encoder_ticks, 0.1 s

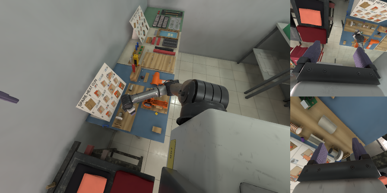R joints 4 39 -30 110 35 -92 -18, 362 -286 957, -1 0 -100, -80 60 0, 71. L joints 121 10 -95 77 120 -97 68, 506 -21 1521, 0 0 -100, 0 -100 0, 94. Torso joints 587. Base. Head -75 63. Camera 176 -61 1716, 12 -44 -89, -97 -26 0
2090,2494,1712,3301,2452,1003,1844,71,3429,2158,967,2927,3415,941,2824,94,587,0,0,2048,1195,2762

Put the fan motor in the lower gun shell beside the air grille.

2181,2454,1637,3226,2454,1014,1677,80,3429,2159,967,2929,3415,942,2824,94,587,0,0,2048,1196,2762
